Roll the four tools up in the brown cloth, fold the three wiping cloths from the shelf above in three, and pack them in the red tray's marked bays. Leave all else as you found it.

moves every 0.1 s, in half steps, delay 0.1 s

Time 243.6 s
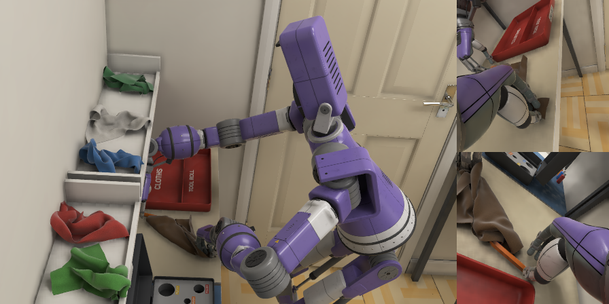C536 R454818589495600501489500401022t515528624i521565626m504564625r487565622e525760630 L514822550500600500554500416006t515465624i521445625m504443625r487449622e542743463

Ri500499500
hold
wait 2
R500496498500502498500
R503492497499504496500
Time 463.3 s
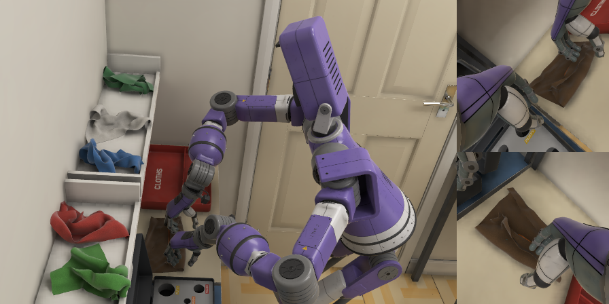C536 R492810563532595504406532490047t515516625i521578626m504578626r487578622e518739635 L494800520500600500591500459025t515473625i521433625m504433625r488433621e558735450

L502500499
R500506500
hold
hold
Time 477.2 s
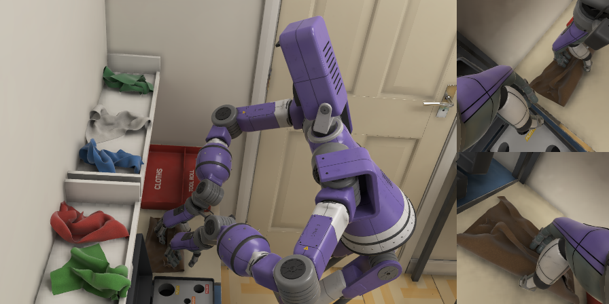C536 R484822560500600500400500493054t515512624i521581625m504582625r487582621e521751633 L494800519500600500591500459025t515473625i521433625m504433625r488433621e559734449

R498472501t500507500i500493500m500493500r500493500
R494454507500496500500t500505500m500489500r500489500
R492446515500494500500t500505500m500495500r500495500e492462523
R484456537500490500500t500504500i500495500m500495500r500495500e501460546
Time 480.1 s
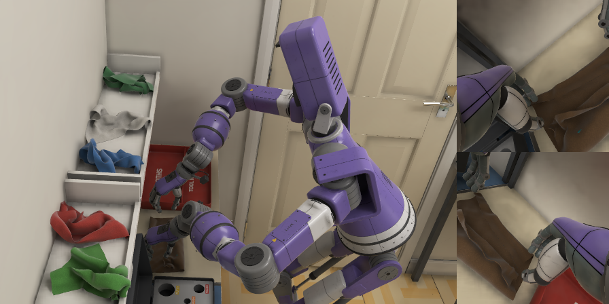C536 R475808584500600500404500472033t515523624i521571625m504571625r487571621e528737658 L472810533498600500600502491031t515476625i521430625m504430625r488430621e538746468

L443534498
L464542497
L486540498
L496532499
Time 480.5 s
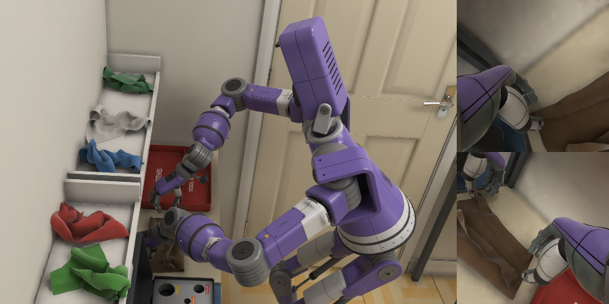C536 R475808584500600500404500472033t515523624i521571625m504571625r487571621e528737658 L460817533496600500600504493031t515476625i521430625m504430625r488430621e534749475

L500518500
hold
hold
hold
L500502500
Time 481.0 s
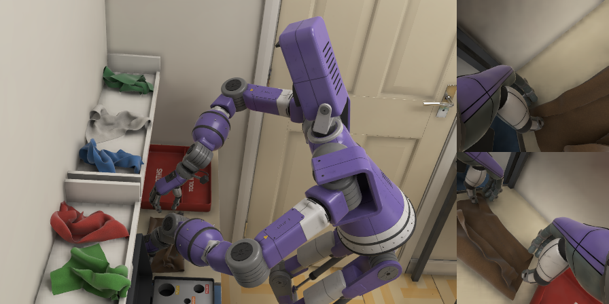C536 R475808584500600500404500472033t515523624i521571625m504571625r487571621e528737658 L459821533495600500600505493031t515476625i521430625m504430625r488430621e534751477

L500506500
L500508500
L500508500
L500506500
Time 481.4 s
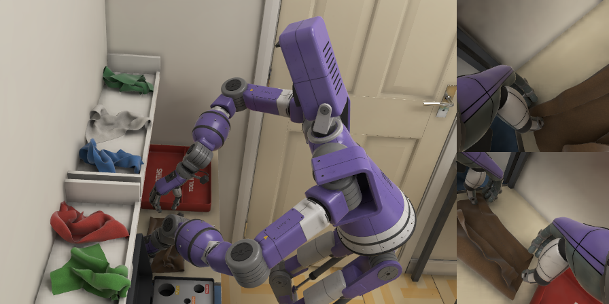C536 R475808584500600500404500472033t515523624i521571625m504571625r487571621e528737658 L459822533495600500600505493031t515476625i521430625m504430625r488430621e534752477

hold
L500504498
hold
L500502498
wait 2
Lt500496500i500503500m500503500r500503500
Lt500494500i500505500m500505500r500505500
L502502499t500494500i500505500m500505500
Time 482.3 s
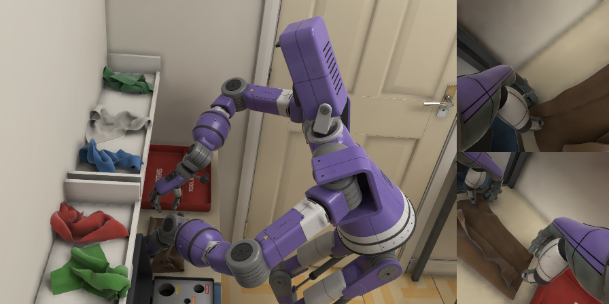C536 R475808584500600500404500472033t515523624i521571625m504571625r487571621e528737658 L459822533495600500600505493030t515476625i521431625m504431625r488430621e534752477

L504502499t500495500i500505500m500505500r500505500
L506502500t500495500i500505500m500505500r500505500
Lt500495500i500506500m500505500r500505500
L504502501t500495500i500506500m500506500r500505500
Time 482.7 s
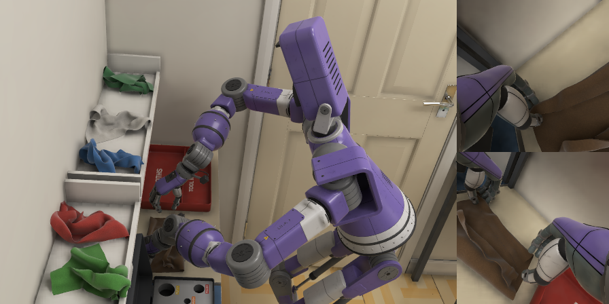C536 R475808584500600500404500472033t515523624i521571625m504571625r487571621e528737658 L460822533495600500600505493017t515469625i521437626m504437626r488437622e534752476

L504502501t500495500i500506500m500506500r500505500
L506502500t500495500i500506500m500506500r500505500
Lt500495500i500506500m500506500r500505500
L504502501t500494499i500506499m500506499r500505500
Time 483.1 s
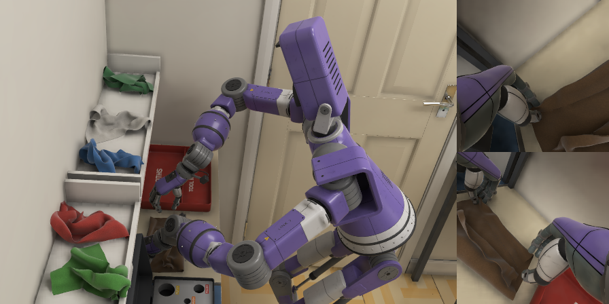C536 R475808584500600500404500472033t515523624i521571625m504571625r487571621e528737658 L461822533495600500600505493005t515464625i521444626m504444626r488443622e535752476

L504502501t499493499i500507498m500507499r500505500
L506502500t499495499i500508498m500507499r500505500
L506502500t500492498i499505499m501502499r500506500
Lt501485495i498510497m501504498
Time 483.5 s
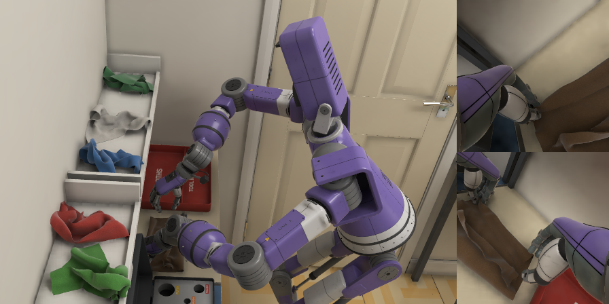C536 R475808584500600500404500472033t515523624i521571625m504571625r487571621e528737658 L462822533495600500600505493000t515463625i522447626m503449626r488449622e535752475

L504504501t501478492i498513495m501506497
L502502500t502478492m501507497
hold
Li498513495
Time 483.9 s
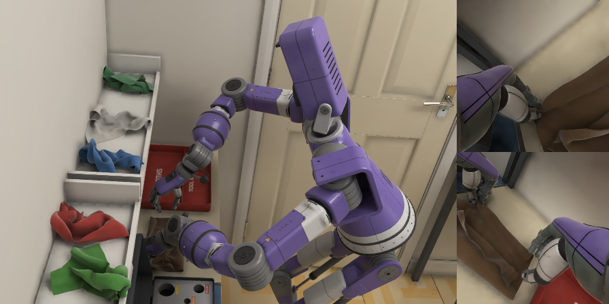C536 R475808584500600500404500472033t515523624i521571625m504571625r487571621e528737658 L462822533495600500600505493000t516462625i522448626m504449626r488453622e536752475

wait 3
L500494500
L500488500
L502478500
L503468503
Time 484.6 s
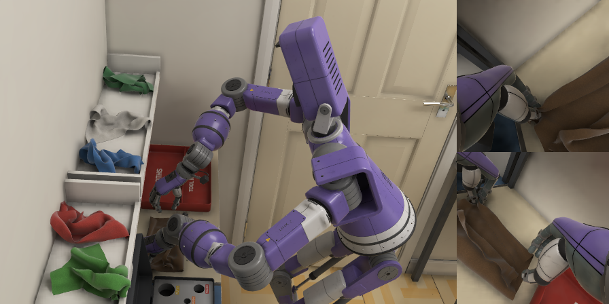C536 R475808584500600500404500472033t515523624i521571625m504571625r487571621e528737658 L462821532495600500600505493000t515462625i521448626m505450626r488453622e536752474

L509462504
L517464506
L521470505
L517474504
